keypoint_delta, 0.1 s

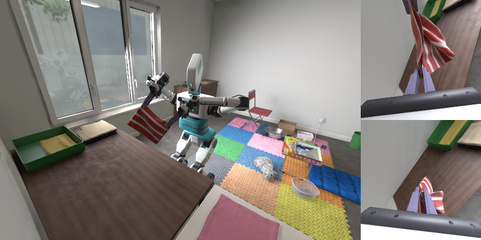R -233 341 939, -48 67 -56, 0 64 77, 13. L -73 434 860, -71 54 -46, 0 65 76, 14. Base. Camera 1478, 1 41 91, 100 -3 0

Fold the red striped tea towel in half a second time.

R507489495495494500490487494 L501506504490482494495489500
